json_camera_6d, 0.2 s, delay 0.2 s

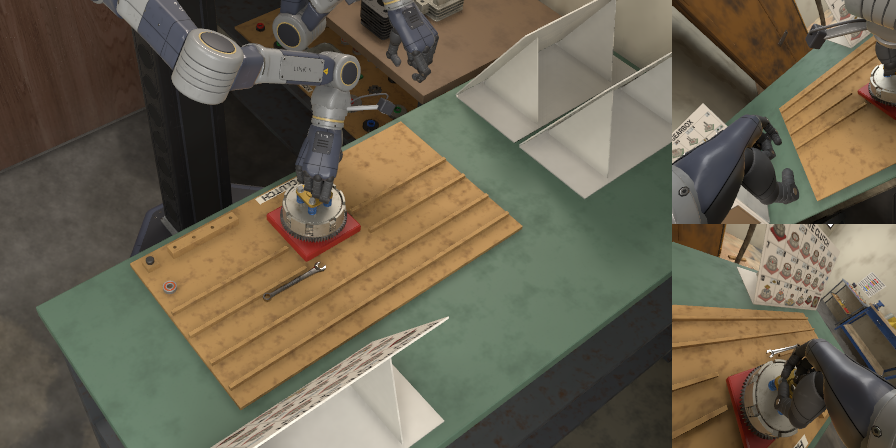R -19 -55 1617, -4 67 74, -22 72 -66, 0, tips 16 35 106, 19 56 108, 7 44 68, -10 41 60, -22 40 55. L 141 -302 1706, -3 65 76, -62 -61 50, 24, tips 16 -20 106, 16 -74 108, 6 -44 74, -10 -40 66, -22 -39 59. Base. Camera 1303, 3 -65 -76
{"right": {"position": [-0.019, -0.055, 1.617], "rotation": [0.975, 0.191, -0.117, -0.220, 0.718, -0.661], "gripper": 0.000, "thumb": [0.016, 0.035, 0.106], "index": [0.019, 0.056, 0.108], "middle": [0.007, 0.044, 0.068], "ring": [-0.010, 0.041, 0.060], "little": [-0.022, 0.040, 0.055]}, "left": {"position": [0.141, -0.302, 1.706], "rotation": [-0.787, 0.450, -0.421, -0.616, -0.613, 0.495], "gripper": 0.024, "thumb": [0.016, -0.020, 0.106], "index": [0.016, -0.074, 0.108], "middle": [0.006, -0.044, 0.074], "ring": [-0.010, -0.040, 0.066], "little": [-0.022, -0.039, 0.059]}, "base": [0.000, 0.000, 0.000]}

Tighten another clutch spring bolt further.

{"right": {"position": [-0.018, -0.054, 1.619], "rotation": [0.909, 0.339, -0.243, -0.414, 0.662, -0.624], "gripper": 0.000, "thumb": [0.020, 0.049, 0.099], "index": [0.021, 0.042, 0.099], "middle": [0.007, 0.044, 0.067], "ring": [-0.010, 0.042, 0.059], "little": [-0.021, 0.040, 0.054]}, "left": {"position": [0.142, -0.302, 1.706], "rotation": [-0.787, 0.452, -0.420, -0.616, -0.612, 0.495], "gripper": 0.024, "thumb": [0.016, -0.020, 0.106], "index": [0.016, -0.074, 0.108], "middle": [0.006, -0.044, 0.074], "ring": [-0.010, -0.041, 0.066], "little": [-0.021, -0.039, 0.060]}, "base": [0.000, 0.000, 0.000]}
